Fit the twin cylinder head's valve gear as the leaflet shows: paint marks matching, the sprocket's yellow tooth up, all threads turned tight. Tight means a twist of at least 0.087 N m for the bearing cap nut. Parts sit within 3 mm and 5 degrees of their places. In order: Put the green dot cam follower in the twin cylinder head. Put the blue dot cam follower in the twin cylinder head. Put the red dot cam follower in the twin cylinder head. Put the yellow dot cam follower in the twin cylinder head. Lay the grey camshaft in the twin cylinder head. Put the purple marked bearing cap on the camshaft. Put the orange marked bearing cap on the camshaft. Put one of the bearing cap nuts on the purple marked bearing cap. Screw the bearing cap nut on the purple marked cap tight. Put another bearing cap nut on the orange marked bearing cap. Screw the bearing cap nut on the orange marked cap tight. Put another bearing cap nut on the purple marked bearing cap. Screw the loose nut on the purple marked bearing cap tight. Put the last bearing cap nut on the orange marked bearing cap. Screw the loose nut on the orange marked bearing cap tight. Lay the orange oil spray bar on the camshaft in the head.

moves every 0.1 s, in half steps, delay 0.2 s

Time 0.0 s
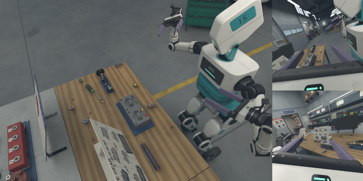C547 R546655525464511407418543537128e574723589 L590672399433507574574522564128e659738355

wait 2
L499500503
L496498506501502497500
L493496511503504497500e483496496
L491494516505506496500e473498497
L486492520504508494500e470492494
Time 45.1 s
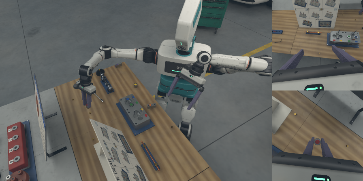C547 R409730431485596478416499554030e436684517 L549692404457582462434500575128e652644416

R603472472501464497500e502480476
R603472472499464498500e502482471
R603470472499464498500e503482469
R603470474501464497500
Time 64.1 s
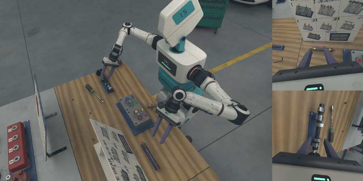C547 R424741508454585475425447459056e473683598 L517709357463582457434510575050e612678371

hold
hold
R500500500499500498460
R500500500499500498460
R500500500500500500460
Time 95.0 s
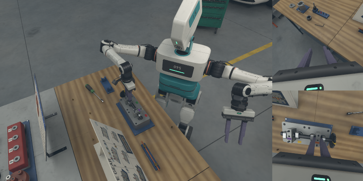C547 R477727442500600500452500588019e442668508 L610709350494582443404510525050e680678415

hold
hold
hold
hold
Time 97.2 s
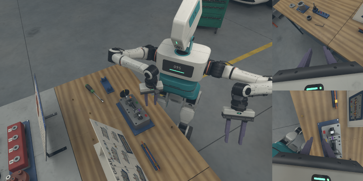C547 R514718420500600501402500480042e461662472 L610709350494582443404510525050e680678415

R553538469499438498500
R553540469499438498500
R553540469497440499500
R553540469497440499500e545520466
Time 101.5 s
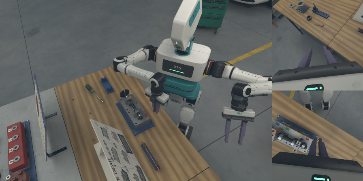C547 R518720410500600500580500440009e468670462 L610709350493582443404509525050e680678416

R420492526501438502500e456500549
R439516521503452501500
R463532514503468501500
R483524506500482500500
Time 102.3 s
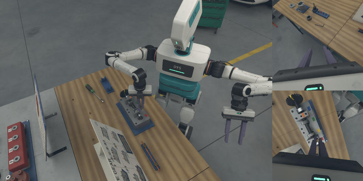C547 R497720418501600500600499494009e454670477 L610709350494582443404509525050e680678415

R499504498
R499508498
R499510498
R499512498
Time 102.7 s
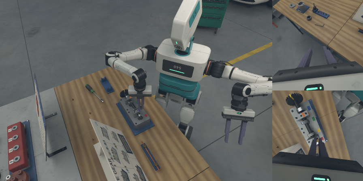C547 R497720418500600500600500494009e454670477 L610709350494582443404509525050e680678415

R499516498
R500516500
hold
R499504498
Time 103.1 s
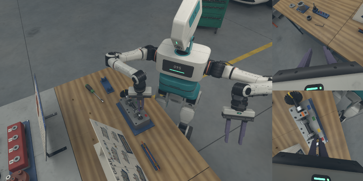C547 R497723417500600500600500494009e453671477 L610709350494582443404509525050e680678415

hold
hold
R499502498500546500500
R499502498500592500500
R499502498500606500500e500484506
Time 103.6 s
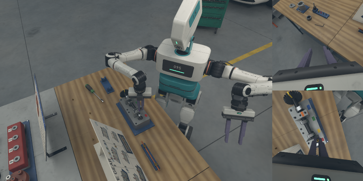C547 R497724418500600500600500494009e453672477 L610709350494582443404509525050e680678415

R499502498500606500500
R501502497500606500500
R501502497501608502500
R501504497500608500500e504482505
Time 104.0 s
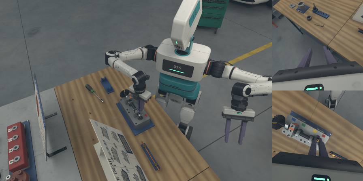C547 R497724418500600500569500428009e453669478 L610709350494582443404509525050e680678415

R501504497500606500500
R501504497500606500500
R501504497500608500500
R500504496500608500500
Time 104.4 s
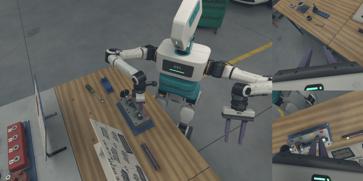C547 R497724418500600500494500400009e454666478 L610709350494582443404510525050e680678415

R500504496500606500500e505480507
R500504496498606501500
R500504496498608501500
R500504496500608500500
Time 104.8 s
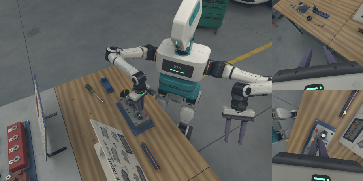C547 R497724418500600501423501436009e455662479 L610709350494582443404510525050e680678415

R500504496500608500500e508480503
R500504496500608500500
R500504496501606502500
R500504496501606502500
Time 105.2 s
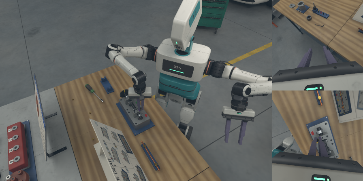C547 R497724418501600501401500513009e456658481 L610709350494582443404510525050e680678415

R500504496498608501500e511474507
R499504496498608501500
R499504496500606500500
R499504496500606500500
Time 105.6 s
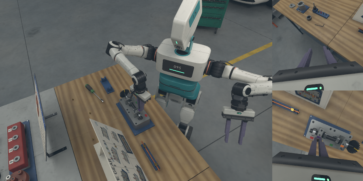C547 R497724418500600500442500581009e458654482 L610709350494582443404510525050e680678415

R499504496501608502500
R499504496501608502500e521472505
R499504496500600500500
R499504496500562500500
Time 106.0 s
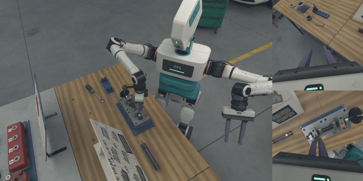C547 R497724418501600500519500598009e461649483 L610709350494582443404510525050e680678415

hold
hold
hold
R499504496499502503510
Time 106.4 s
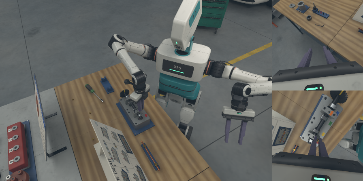C547 R497724418501600500562499578009e463645484 L610709350494582443404509525050e680678415

R499504496498502501509
R499504496500500500500
R500502500
R503498501500474500500
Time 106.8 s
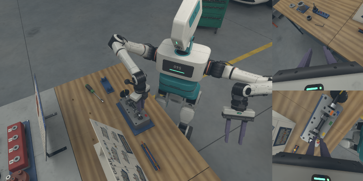C547 R497724417500600500563500578019e463645484 L610709350494582443404509525050e680678415

R501498502498430501500
R500500500500402500500
R499500498500394500500
R499500498500392500500
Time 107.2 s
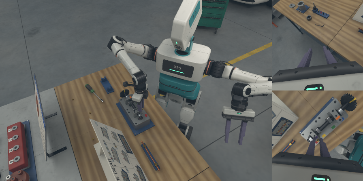C547 R497724417500600500531500595018e462647483 L610709350494582443404509525050e680678415

R500500500500392500500e488518496
R500500500499392498500
R500502500499392498500
R500502500498392501500
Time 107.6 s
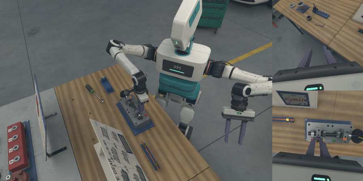C547 R497724417500600500451500587018e459653482 L610709350494582443404510525050e680678415

R500500500498392501500
R500500500500392500500e494516496
R500500500500392500500
R500500500500392500500
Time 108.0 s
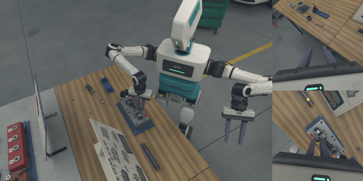C547 R497724417500600500402500521018e456658481 L610709350494582443404509525050e680678415

R502500499500392500500
R500500500500392500500e498514494
R500500500500392500500
R500500500499392498500
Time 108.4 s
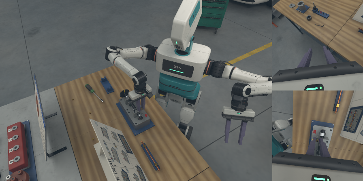C547 R497724417500600500419500442018e455662479 L610709350494582443404509525050e680678415

R500502500500392500500
R500502500500392500500e498514494
R500500500500392500500
R499498498500394500500
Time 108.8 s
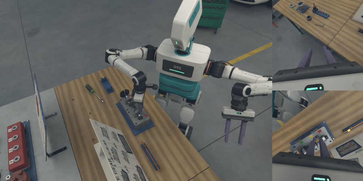C547 R497725417500600500489500401018e454666478 L610709350494582443404510525050e680678415

R500500500500392500500e499512496
R500500500500392500500
R500500500500392500500
R500502500500416500500
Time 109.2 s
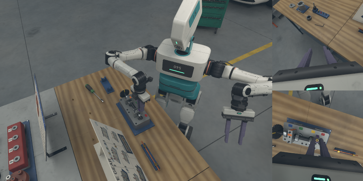C547 R497724417500600500566500425018e454669477 L610709350494582443404510525050e680678415

R500502500500462500500
R500500500
R500498500500500500500
R500500500500500500482
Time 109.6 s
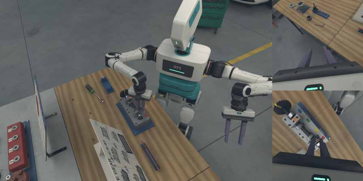C547 R497725417500600500594500465018e453672476 L610709350494582443404509525050e680678415

hold
hold
hold
hold
hold
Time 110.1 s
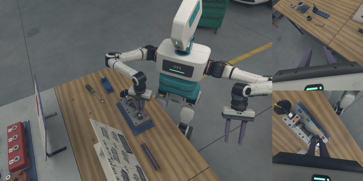C547 R497724417500600500594500465010e453672476 L610709350494582443404510525050e680678415

R502500499500526500500
R502500499500570500500e501486504
R502500499500598500500
R504500499500608500500
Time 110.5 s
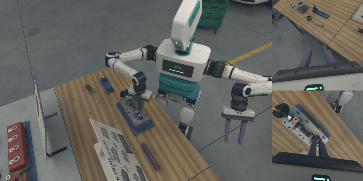C547 R497725417500600500587500450009e453671477 L610709350494582443404510525050e680678415

R504500499500608500500
R506500498500608500500e504482505
R505500496500610500500
R505500496500610500500
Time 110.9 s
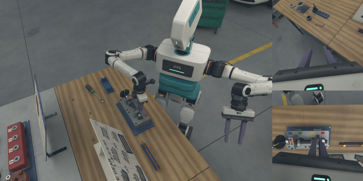C547 R496725417500600501523501403009e454668477 L610709350494582443404510525050e680678415

R504500494497608499500
R506500493497608499500e505478507
R506500493497610499500
R505500492497610499500
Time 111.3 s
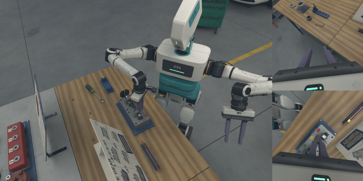C547 R496725418500600501443501418009e454665479 L610709350494582443404510525050e680678415

R503500492497608499500
R503500490498608501500
R503500490498610501500e510478503
R501500491498610501500e509474507
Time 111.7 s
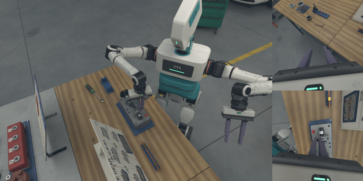C547 R497725418500600501401500487009e455661480 L610709350494582443404510525050e680678415

R500500489498610501500e509476507
R500500489496610501500
R498500490496608501500
R499500492498608501500
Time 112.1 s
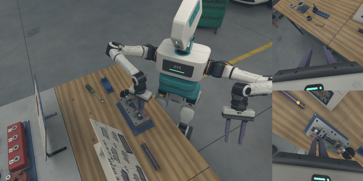C547 R497725418501600502424499565009e457656481 L610709350494582443404510525050e680678415

R497500493499610503500
R497500493499610503500e517472506
R498500494499610503500e517470506
R498500494501610502500
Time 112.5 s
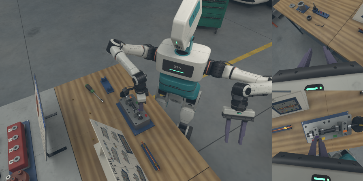C547 R497725418501600501497499600009e459652482 L610709350494582443404510525050e680678415

R496500495500584500500
R497500497498540501500
hold
hold
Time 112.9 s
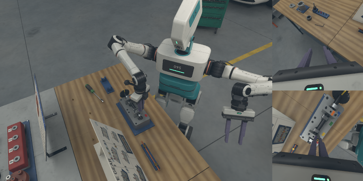C547 R497725417501600500561499579009e462646483 L610709350494582443404509525050e680678415

R499500496500500500510
R499500496500500500509
hold
hold
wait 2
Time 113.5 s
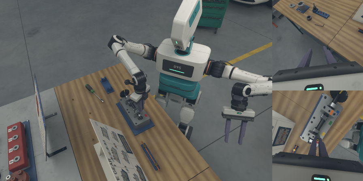C547 R497725417500600500562500578015e463646483 L610709350494582443404509525050e680678415

R499500503500492500500
R498500501500454500500
R500500500500412500500
R500500500500394500500e490520495
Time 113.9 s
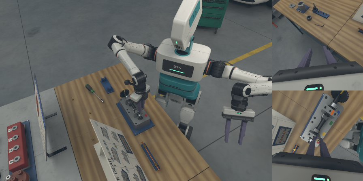C547 R497725417500600500560500580018e463646483 L610709350494582443404509525050e680678415

R500500500498392501500
R500500500498392501500
R500502500500392500500
R500502500500392500500
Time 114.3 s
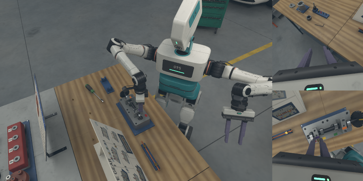C547 R497725417500600500490500599018e460651482 L610709350494582443404509525050e680678415

R500500500500392500500e492518495
R500500500500394500500
R500500500499394498500
R500500500499392498500
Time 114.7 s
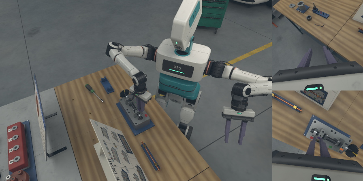C547 R497725417500600500419500559018e457656481 L610709350494582443404509525050e680678415

R500500500500392500500e496514495
R500500500498392501500
R502500499500392500500
R500500500500392500500
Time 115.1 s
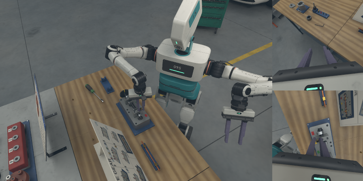C547 R497725417500600500402500480018e456660480 L610709350494582443404510525050e680678415

R500500500500392500500
R500500500500392500500e497512497
R500500500500392500500
R500500500500392500500
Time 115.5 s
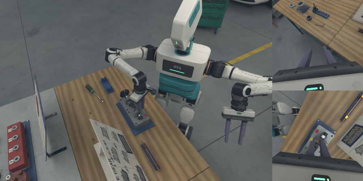C547 R497725417500600500449500414018e454665478 L610709350494582443404509525050e680678415

R500502500500392500500
R500502500500392500500e499512496
R500500500500392500500
R500500500500392500500
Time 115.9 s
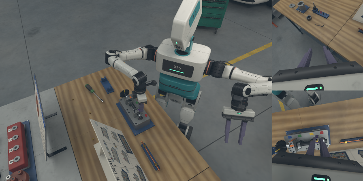C547 R497725417500600500530500405018e454668477 L610709350494582443404510525050e680678415

R500500500500400500500
R500500500500438500500
R500500500
R500500500500498500500
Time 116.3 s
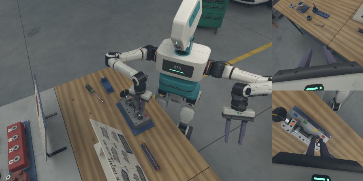C547 R497725417500600500590500456018e453671477 L610709350494582443404509525050e680678415

R500500500500500500482
hold
hold
hold
hold
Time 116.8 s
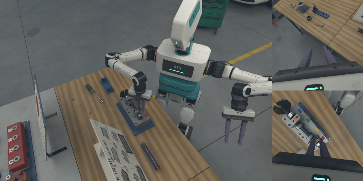C547 R497725417500600500594500465018e453672476 L610709350494582443404509525050e680678415

hold
R502500499500508500500
R502500499500546500500e501488504
R502500499500588500500
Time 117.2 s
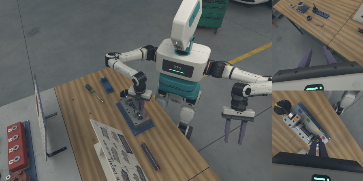C547 R497725417500600500593500464009e453672476 L610709350494582443404510525050e680678415

R504500499500606500500
R504500499500608500500
R504500499499608498500e502482506
R505500496499608498500
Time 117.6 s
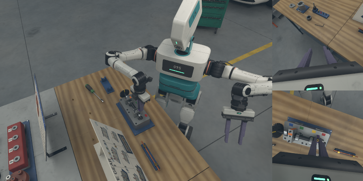C547 R496725417499600501552501414009e454669477 L610709350494582443404510525050e680678415

R505500496500610500500
R505500496500610500500
R504500494497608499500
R504500494497608499500e505480507
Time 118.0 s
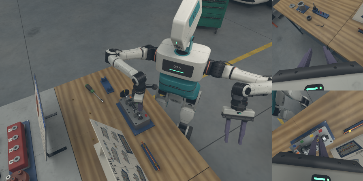C547 R496725418500600501471501404009e454666478 L610709350494582443404510525050e680678415

R503500492497610499500
R503500492498610501500
R503500492498610501500
R503500490497610499500e508478503
